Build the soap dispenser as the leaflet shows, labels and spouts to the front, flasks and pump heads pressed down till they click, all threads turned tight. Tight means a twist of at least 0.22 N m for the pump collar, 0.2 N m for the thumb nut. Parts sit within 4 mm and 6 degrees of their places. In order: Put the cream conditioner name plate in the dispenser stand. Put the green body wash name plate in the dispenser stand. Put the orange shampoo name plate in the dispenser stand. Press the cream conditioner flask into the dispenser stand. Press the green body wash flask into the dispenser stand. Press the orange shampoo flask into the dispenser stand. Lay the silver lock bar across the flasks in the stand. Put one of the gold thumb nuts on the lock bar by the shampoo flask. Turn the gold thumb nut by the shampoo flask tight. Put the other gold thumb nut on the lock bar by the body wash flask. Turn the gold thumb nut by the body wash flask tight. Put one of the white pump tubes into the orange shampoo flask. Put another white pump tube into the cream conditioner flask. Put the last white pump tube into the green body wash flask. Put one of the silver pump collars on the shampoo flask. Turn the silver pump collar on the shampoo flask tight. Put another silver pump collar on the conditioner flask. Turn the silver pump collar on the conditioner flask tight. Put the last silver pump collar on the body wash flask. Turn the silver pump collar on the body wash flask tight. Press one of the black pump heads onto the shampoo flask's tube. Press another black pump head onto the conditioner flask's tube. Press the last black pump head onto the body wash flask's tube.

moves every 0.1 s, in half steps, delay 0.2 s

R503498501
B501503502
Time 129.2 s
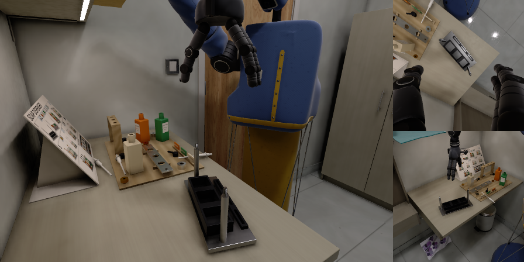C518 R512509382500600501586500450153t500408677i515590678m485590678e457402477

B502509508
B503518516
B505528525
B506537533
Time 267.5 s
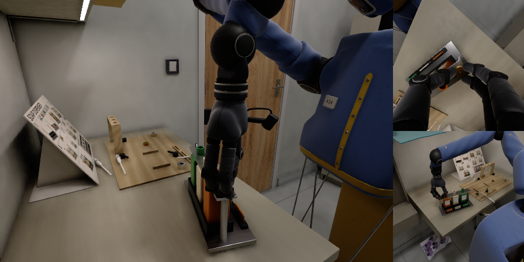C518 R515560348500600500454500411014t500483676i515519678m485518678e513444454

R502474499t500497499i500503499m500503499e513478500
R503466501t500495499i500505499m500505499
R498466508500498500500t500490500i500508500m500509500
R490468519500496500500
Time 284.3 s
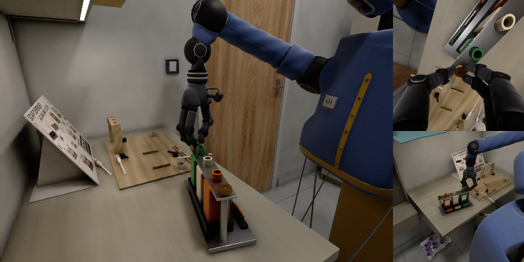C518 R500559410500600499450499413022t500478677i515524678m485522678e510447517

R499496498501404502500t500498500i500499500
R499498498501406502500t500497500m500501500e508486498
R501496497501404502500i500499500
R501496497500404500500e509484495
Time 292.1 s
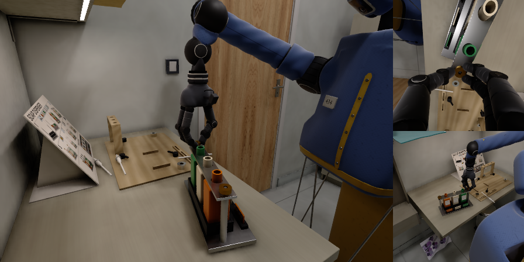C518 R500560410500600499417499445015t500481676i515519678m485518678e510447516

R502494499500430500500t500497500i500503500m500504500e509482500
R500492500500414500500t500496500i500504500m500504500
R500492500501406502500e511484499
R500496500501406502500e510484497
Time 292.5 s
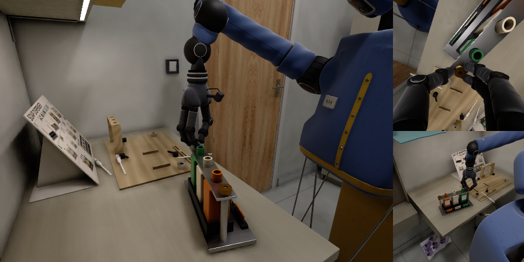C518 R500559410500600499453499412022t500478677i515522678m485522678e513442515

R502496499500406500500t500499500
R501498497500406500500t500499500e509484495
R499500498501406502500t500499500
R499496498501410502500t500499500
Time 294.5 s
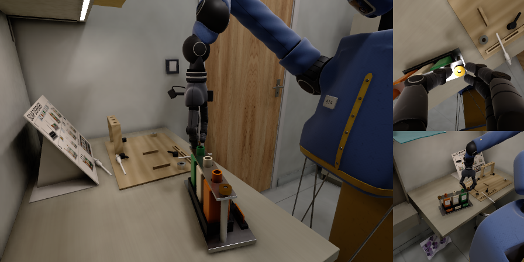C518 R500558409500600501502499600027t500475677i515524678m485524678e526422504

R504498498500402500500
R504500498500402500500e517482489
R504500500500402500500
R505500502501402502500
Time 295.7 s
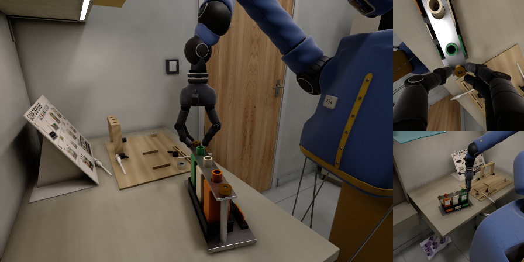C518 R500559409500600500401500516026t500475677i515524678m485523678e534412499

R504498498501506502500t500505500i500495500m500495500
R502496499501508502500t500505500i500498500m500495500
R504496498500514500500t500501499i500498499m500499499
R504498498500524500500t500504498i500496498m500497498
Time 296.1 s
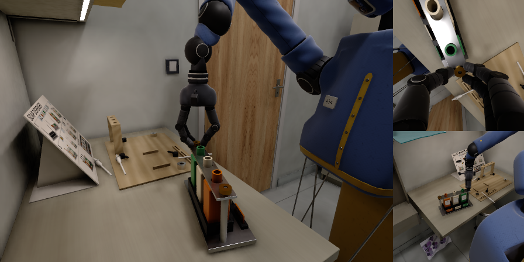C518 R500559409499600500402499520017t500480677i515520679m485519678e534412499

R502498499500542500500t500505498i500494498m500496498e469534523
R501498497500560500500t500505498e458548532
R501498497500578500500t500506498i500494498m500495499
R501496497500592500500t500507498i500494498m500495499
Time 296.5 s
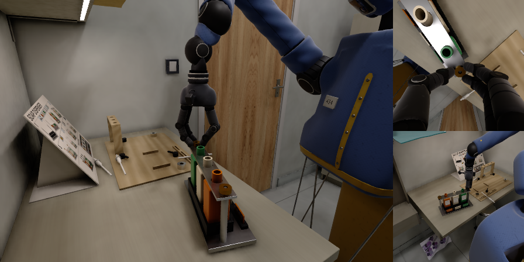C518 R500560409500600500413500549016t500481676i515519678m485518678e529418503

R501498497500598500500t500508497i500494498m500495498e479526511
R501498497500598500500
R501498497500598500500e480524509
R499498498500598500500t500508497
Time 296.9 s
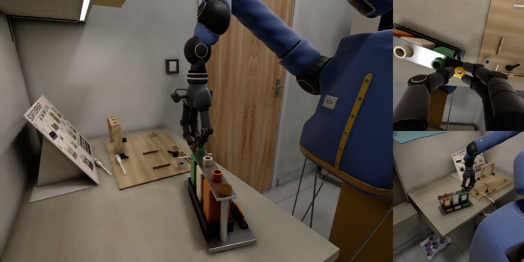C518 R500559409500600500466500594015t500481676i515518678m485517677e525423506

R500498500500598500500e481524510
R500498500500598500500
R500498500500598500500e483526511
R500498500500598500500
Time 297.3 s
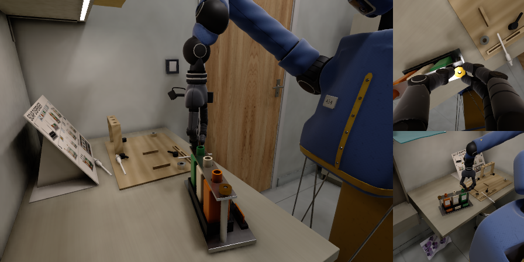C518 R499559409500600500538500592015t500480676i515518678m485517677e521428508

R501496502500598500500e485524510
R501498502500598500500
R503498501500598500500e483524511
R504498503499598498500
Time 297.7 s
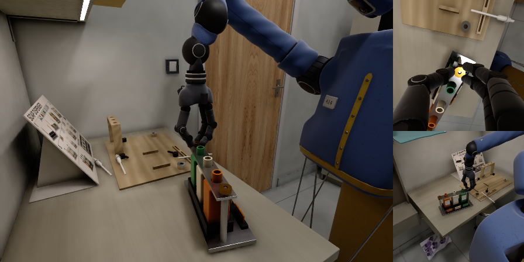C518 R499560409500600500590500543015t500481676i515518678m485517677e518433510

R504498503499594498500e487524509
R504498503502590499500e494512506
R505496502502588499500e498504501
R504498500500590500500
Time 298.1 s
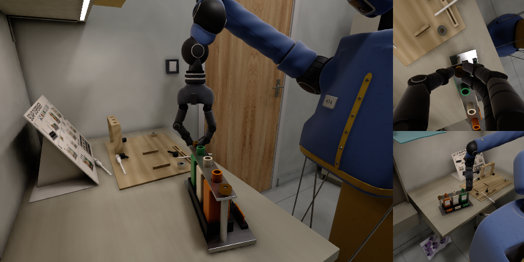C518 R499560409501600500596499473015t500481676i515517678m485518677e515437512

R505498502500594500500e490518510
R505498502500594500500
R505498502500592500500e489520508
R506498499500594500500
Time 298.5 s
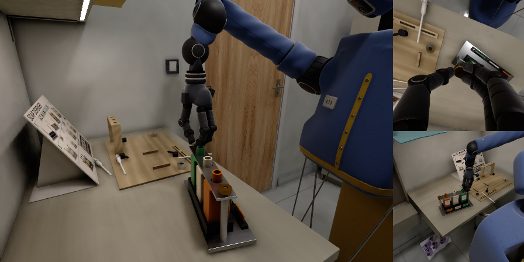C518 R499560410500600500556500417015t500481676i515518678m485518677e514440514

R506498499499594498500e489522508
R506498499499594498500
R506498499500594500500e489520506
R505498497500594500500
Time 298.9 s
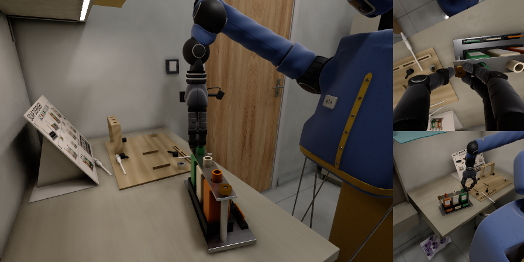C518 R499560410500600499489499401015t500481676i515518678m485518677e512444516

R505498497500594500500e490520503
R505498497500594500500
R505498497500580500500
R504498498500542500500e496508502
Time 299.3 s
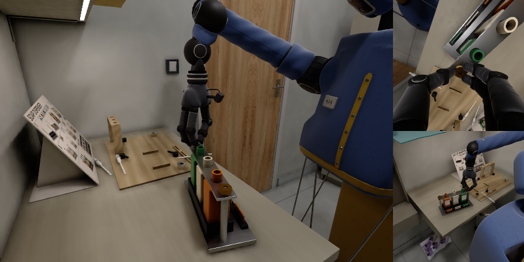C518 R500560410500600499427499432014t500482676i515518678m485518677e510448516

R504498498500512500500
Rt500506498m500495499
Rt500507498m500494499
R502498499500498500500t500504499i500496499m500496499
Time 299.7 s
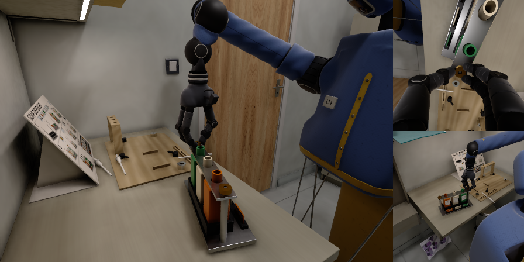C518 R500560410500600499415499447015t500481676i515518678m485518678e510448516

R502498499500494500500t500501500i500499500m500499500e504490500
R502496499500484500500t500499500i500501500m500501500e515472494
R502496499500466500500t500498500i500503500m500503500e520466494
R502496499500446500500t500496500i500504500m500504500
R500492500500424500500m500504500
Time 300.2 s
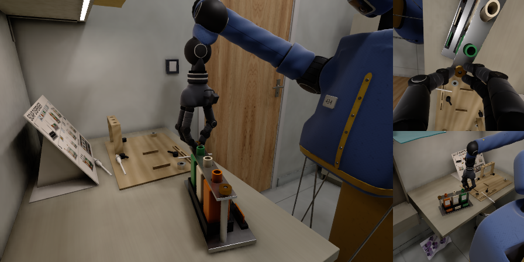C518 R500560410500600499420499440017t500480677i515520678m485519678e512443515

R500494500500412500500e511484499
R500494500501406502500m500502499
R501494497501406502500t500499500i500501500m500501500
R501496497500410500500t500498500e508486494
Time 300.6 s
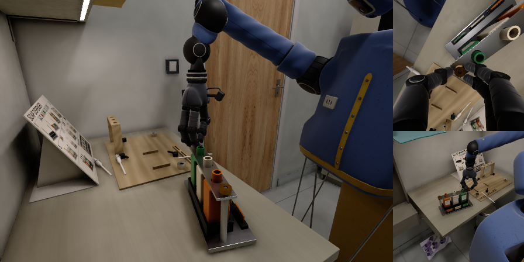C518 R500559410500600499467499406024t500477677i515523678m485523678e515439514

R499498498500414500500
R499498498501412502500e499500498
R501498497501408502500
R501498497500404500500
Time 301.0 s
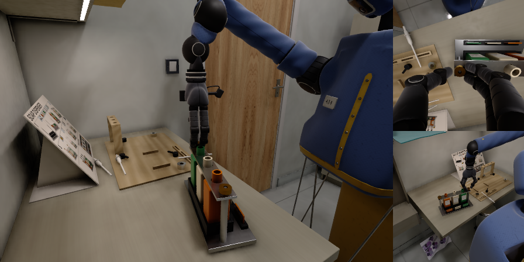C518 R499559410501600499533499406027t500475677i515524678m485524678e516436513

R501496497500402500500e511482492
R503498496501402502500
R502496495501404502500e511478487
R503498496501404502500
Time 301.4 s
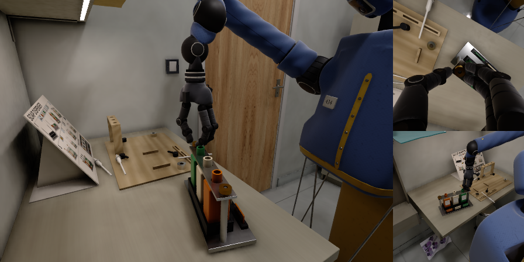C518 R499559410501600500588499452027t500475677i515524678m485524678e518433511

R503498496500402500500e512480489
R503498496500402500500
R503496496500402500500e514480488
R503498496501402502500
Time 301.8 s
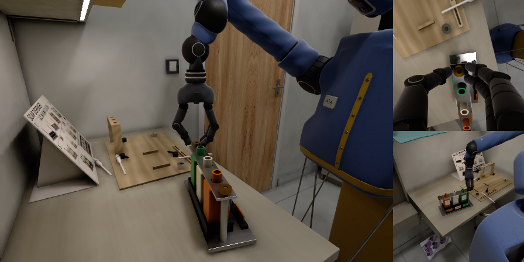C518 R499559409501600500597499523027t500475677i515524678m485524678e521428508

R504496495501402502500e516480487
R505498497500402500500
R504498500500402500500e516480492
R504496498498404501500
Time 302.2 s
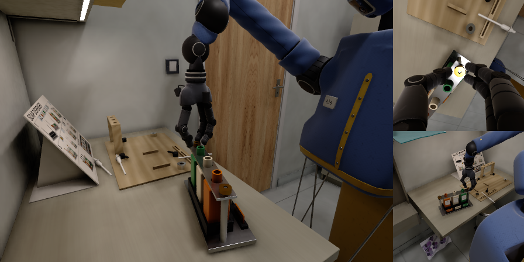C518 R499559409500600501556499583027t500475677i515524678m485524678e525423505

R505496497500404500500e516478487
R506498499501404502500
R505500497501402502500e516480487
R504502500500402500500
